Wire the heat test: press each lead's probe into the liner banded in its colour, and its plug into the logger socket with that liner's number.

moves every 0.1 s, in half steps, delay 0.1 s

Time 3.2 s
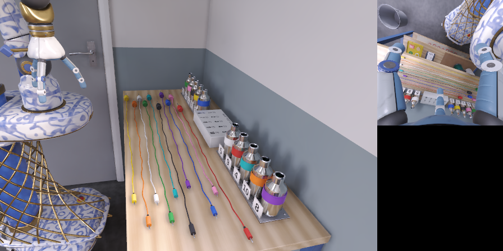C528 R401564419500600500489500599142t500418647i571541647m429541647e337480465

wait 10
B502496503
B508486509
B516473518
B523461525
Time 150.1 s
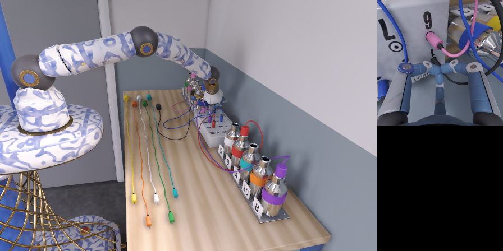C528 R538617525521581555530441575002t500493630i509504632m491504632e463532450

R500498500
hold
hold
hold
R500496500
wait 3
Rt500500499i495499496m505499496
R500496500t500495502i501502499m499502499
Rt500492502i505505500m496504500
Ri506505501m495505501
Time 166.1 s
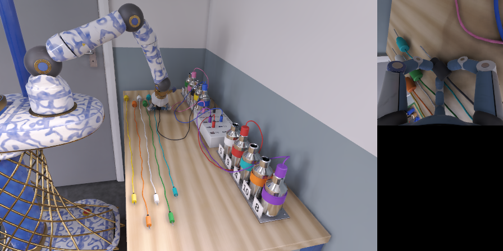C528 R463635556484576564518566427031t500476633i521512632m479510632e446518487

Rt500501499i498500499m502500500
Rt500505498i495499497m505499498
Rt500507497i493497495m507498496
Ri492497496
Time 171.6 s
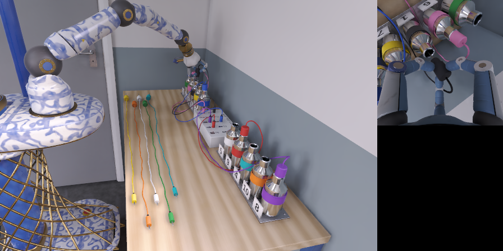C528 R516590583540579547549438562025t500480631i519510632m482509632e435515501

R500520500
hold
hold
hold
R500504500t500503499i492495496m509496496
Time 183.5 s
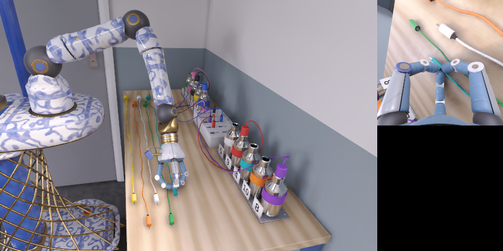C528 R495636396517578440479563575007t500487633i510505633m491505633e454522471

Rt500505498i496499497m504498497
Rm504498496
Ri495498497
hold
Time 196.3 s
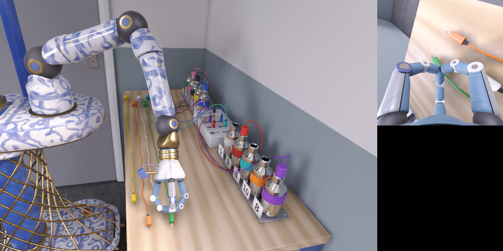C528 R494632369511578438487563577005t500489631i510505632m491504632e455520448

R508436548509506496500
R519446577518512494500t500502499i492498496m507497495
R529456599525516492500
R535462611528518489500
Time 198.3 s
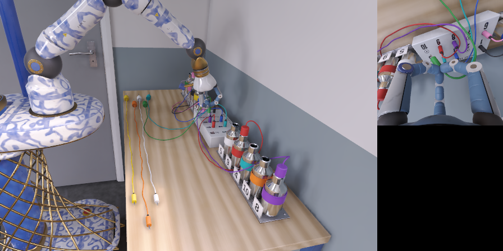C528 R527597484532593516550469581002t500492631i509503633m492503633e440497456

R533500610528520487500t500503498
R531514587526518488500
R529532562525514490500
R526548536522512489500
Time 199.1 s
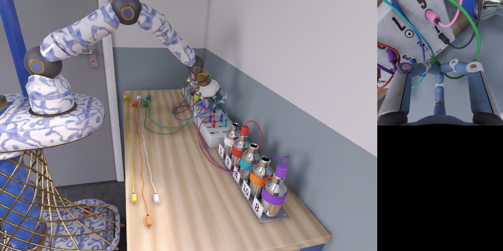C528 R540607513551578536559438552002t500492631i509503633m492503633e449510462

hold
R500500500
hold
hold
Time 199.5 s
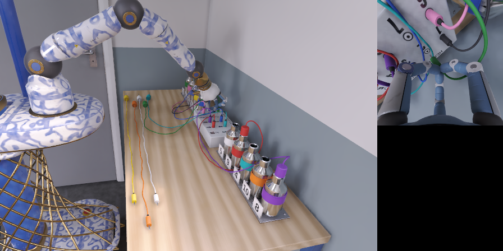C528 R541610513552577537558436550002t500492631i509503633m492503633e451512460

R500504500502500501500
R501506498
R501508498502500501500
R501508498503500503500
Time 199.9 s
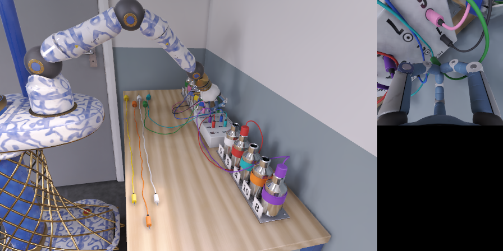C528 R541611513552577538558436550002t500492631i509503633m492503633e451513459

R501506498
R501506498
R500508500
R500510500502500501500
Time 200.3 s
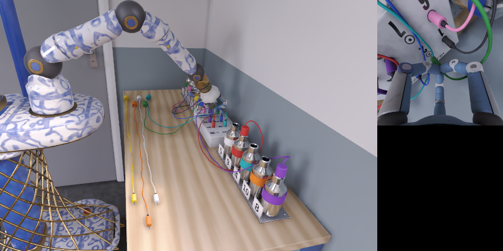C528 R541613512551577539559436549002t500492631i509503633m492503633e452515458

R500510500
R501510498
R500510500
R500512500
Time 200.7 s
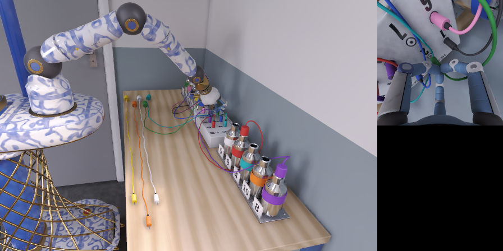C528 R541614512551577540559436548001t500493630i509504633m492503633e453516457

hold
hold
hold
R500494500
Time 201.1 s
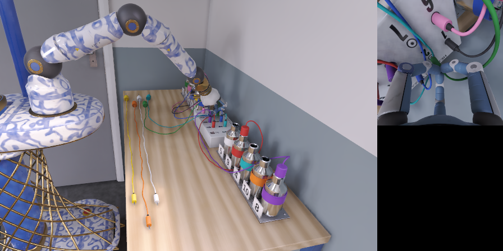C528 R541615512551576540559436548001t500493630i509504633m492504633e453517457

R498484499
R499480498
R499484496i492497495
R501496502t500502500i494499497m506498496
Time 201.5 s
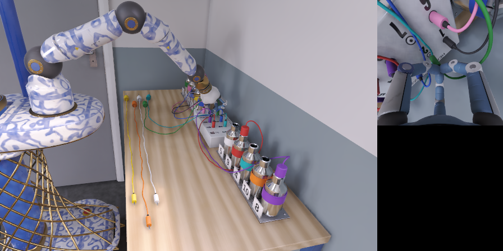C528 R541612512551577540559436548000t500492631i508503632m493503633e453515457

R503506511i495499497
R507506520
R508502525
R506502522
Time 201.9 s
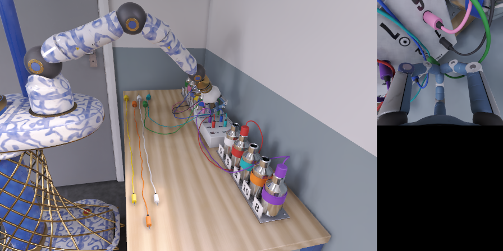C528 R542613515550577540560436548000t500493631i508503632m493504633e453516459

R505498514t500502499i494498496
R499494496t500501500i496499498m504498497
R493490480
R490486475
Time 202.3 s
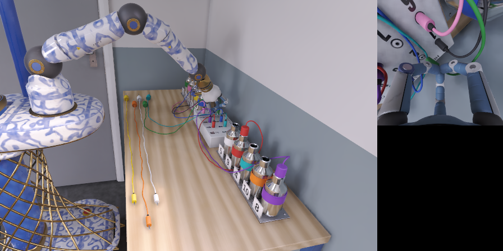C528 R542612516551577540560436548000t500493631i508503632m493504633e453516461

R491486479i495498497m505497496
R495492486i496499497m505497497
Rt500502499i495498497m505497496
hold
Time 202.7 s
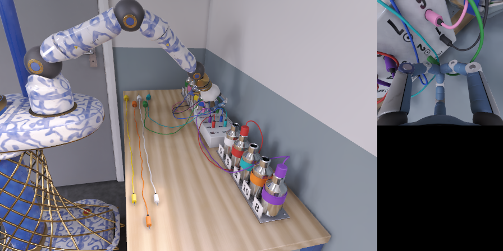C528 R541610512551577540559436548000t500493631i508503632m493504633e452513457

hold
Rm506497496
R500500500501500498500
R498500499505500495500
R499500498508500492500
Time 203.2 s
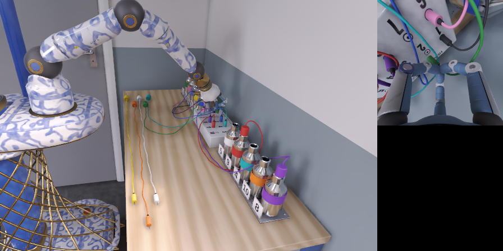C528 R541610512551576540559435548000t500493631i508503632m493504633e452513457

R497498497512500485500
R496498499515500481500
R497496497517500484500
R499496498514500485500
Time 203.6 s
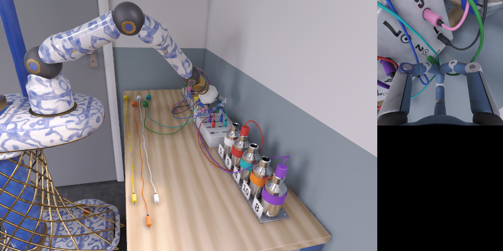C528 R540610512558567546552426542000t500493631i508503632m494504633e453516447

R498498499509498490500
R498500499505498495500
R500500500
R500500500502500499500
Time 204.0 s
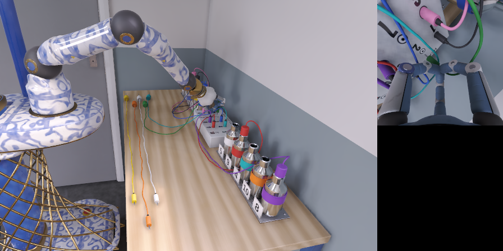C528 R540609512563559550547419537000t500493631i508503632m494504633e454521438

R500500500
hold
hold
R500500500
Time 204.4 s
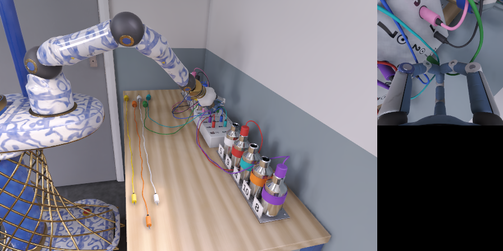C528 R540609512563558551546419536000t500493631i508503632m494504633e454522437

R500504500502500499500
R502506501505500497500
R502508499505500497500
R501508498
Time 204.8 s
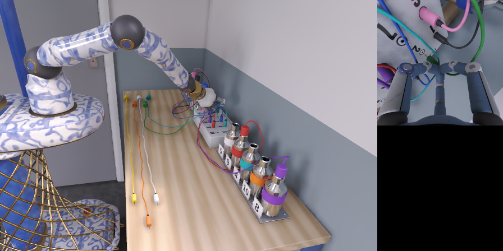C528 R540610512564557552545418534000t500493631i508503632m494504633e455524436

R500508500502500499500
R500510500
R500512500
R500510500
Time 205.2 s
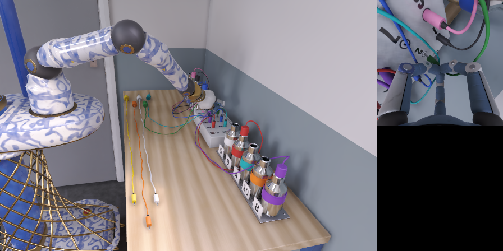C528 R540612512564556553545417533000t500493631i508503632m494504633e455526434

R500510500
R500510500
R500508500
hold
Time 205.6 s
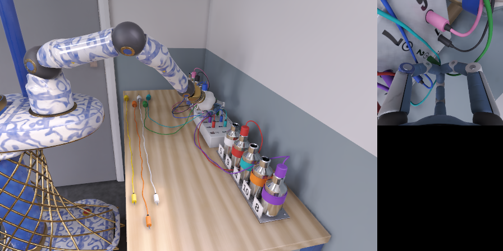C528 R540613512565555553544417533000t500493631i508504633m494504633e456528434

hold
R500514500
R500520500
R500522500
R498524499
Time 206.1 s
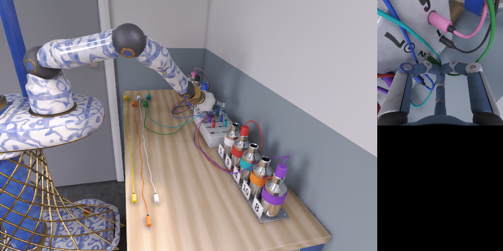C528 R540615512565555553544417533000t500493631i508505633m494505633e456529434

R501524502i495497497
R499518502t500502499i494497497m506496496
R501518504t500502499m506495496
R501514504t500502498i493496496m507494495
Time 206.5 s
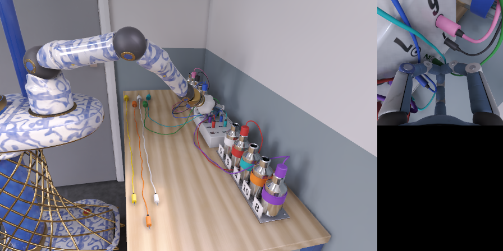C528 R540617511565555552545417533000t500494631i507504632m494505632e457531433

R501500504t500503498i493495495
R501488504
R501486504
hold
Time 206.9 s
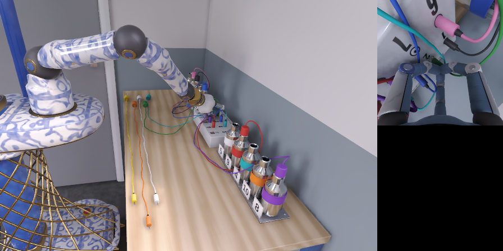C528 R540616512564556552545417533000t500493631i507503632m494504632e456530434

hold
Rm508495494
R500500500
R500506500
R500512500
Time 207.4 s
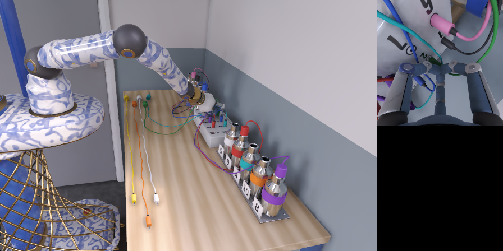C528 R540616512564555553545417533000t500493631i507503632m495504632e456529434

R500514500
R500518500
R501520502
R501524502
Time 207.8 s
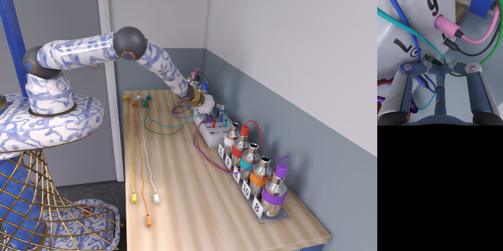C528 R540617512565555553544417533000t500494631i507503632m495504632e457531433

Ri492496495
Ri492495495
R503522505
hold
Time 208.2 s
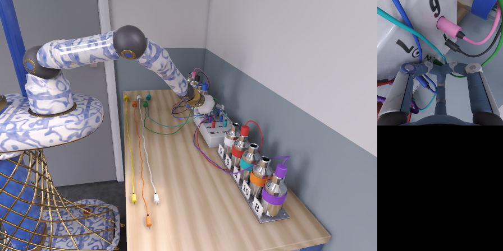C528 R540618511564556552545417534000t500495631i507504632m495505632e457530434

hold
hold
hold
hold
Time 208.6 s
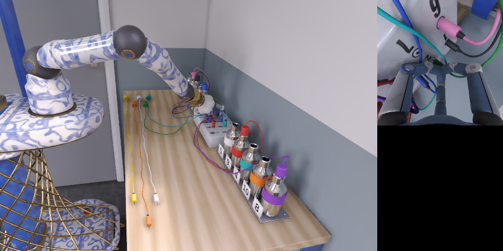C528 R540618511564557552545418534000t500495631i507504632m495505632e457530435

hold
hold
hold
hold
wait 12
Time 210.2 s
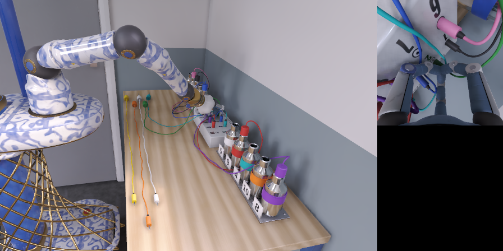C528 R540618511564557552545418534000t500495631i507504632m495505632e457530435

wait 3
R506526508
R510530511
R509532513
hold
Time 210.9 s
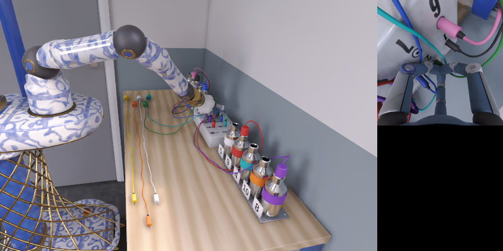C528 R540618512564557552546418534000t500495631i507504631m495505632e457530435

hold
R512536516
R516540519
R515540521
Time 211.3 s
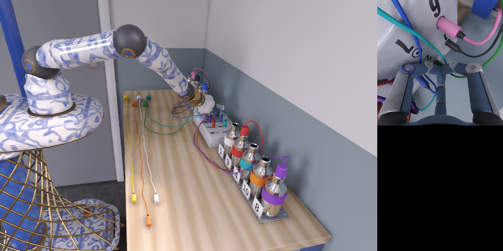C528 R540618512564558551546418534000t500495631i507505631m495506631e457530436

hold
hold
R519544524
R522548527
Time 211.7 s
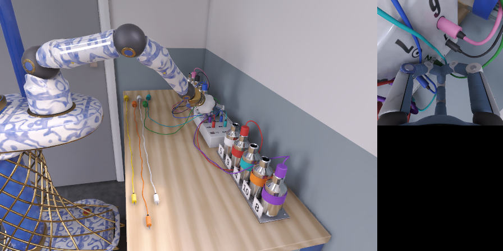C528 R540618512563558551547419535000t500495630i507505631m495506631e457530437

R521548528
R509510505499500502500
hold
hold
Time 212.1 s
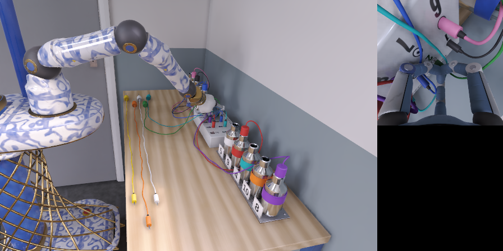C528 R540618512561562549549421537000t500494630i507503631m495504631e457527439

hold
hold
hold
hold
hold
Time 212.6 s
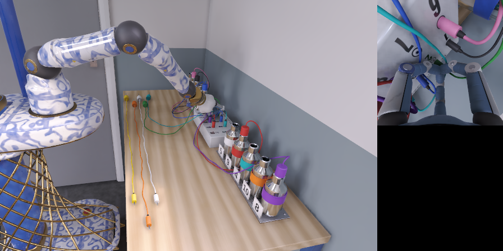C528 R540618511562560550548420536000t500493631i507502631m495503632e457528438

hold
hold
hold
hold
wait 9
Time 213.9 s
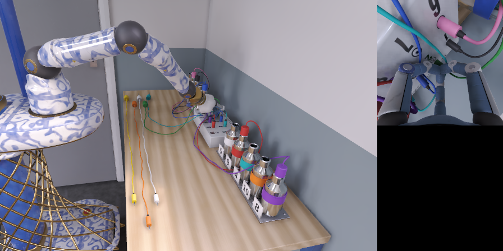C528 R540618511562560550548420536000t500493631i507502631m495503632e457528438

hold
hold
hold
hold
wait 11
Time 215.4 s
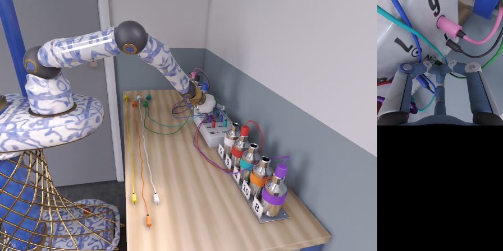C528 R540618512562560550549420536000t500493631i507502631m495503632e457528438

hold
hold
hold
hold
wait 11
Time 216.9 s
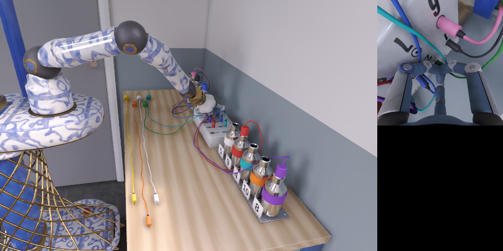C528 R540618512562560550549420536000t500493631i507502632m495503632e457528439

hold
hold
hold
hold
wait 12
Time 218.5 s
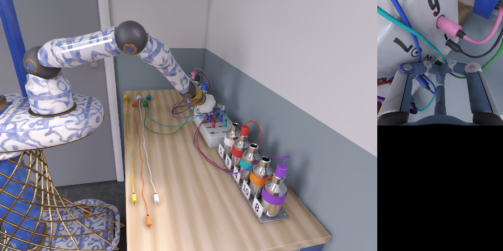C528 R540618512562560550549420536000t500493631i507503632m495504632e457528439

hold
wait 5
R505498505
R501486502501500498500t500502499i495498497m505497497
R501480502495498503500t500495500i502503499m497501499
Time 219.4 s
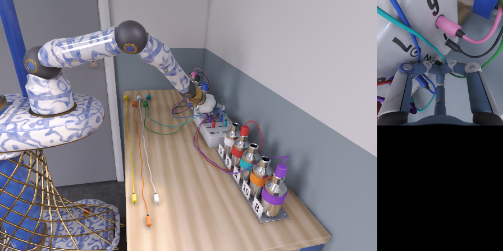C528 R540618512562560550549420536000t500493631i507502632m495503632e457527439

R499482504487498509500t500490501i508506500m491505500
R499484504482500514500t500490501m490505500
R499482502479500515500t500491501i507505501
R499484502482500512500t500494501
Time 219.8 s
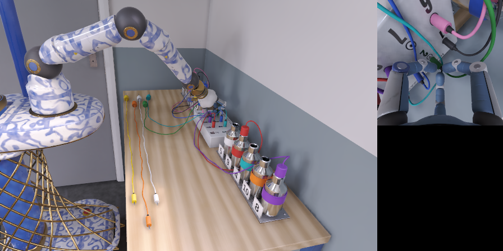C528 R540614512557570544554428544015t500484632i513507632m487507632e454519448

R500488500490500508500i502501501
R500494500495500505500t500501500
hold
hold
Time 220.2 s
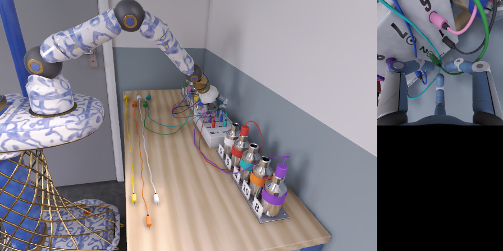C528 R540612512553575539557434549021t500480633i516509633m484509632e452514457

hold
Rt500501500
hold
R502504501
R504512501
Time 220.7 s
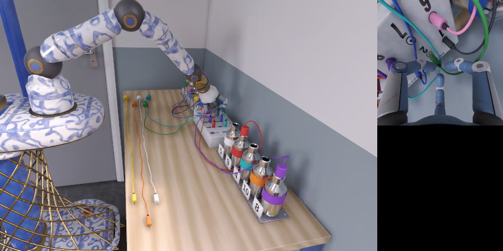C528 R540612512553575539557434549020t500482633i516509633m484509632e452513458

R504514501
R502508501
R500504500
hold
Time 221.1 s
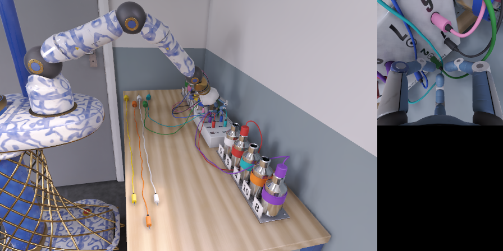C528 R541614512553575539557434549020t500482633i516509633m484509632e453515458

Rt500505500i496498500m504498500
hold
Ri495498500m504498500
Rt500504500i495497500m504498500
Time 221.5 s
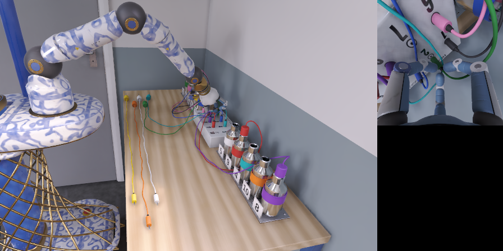C528 R541615512553575539557434549013t500486633i513507633m487507633e453516458

Rt500504500i496497500m504498500
Rt500504500i496497500m504498500
Rt500505500i495497500m504497500
Rt500501500i498499499m501499499
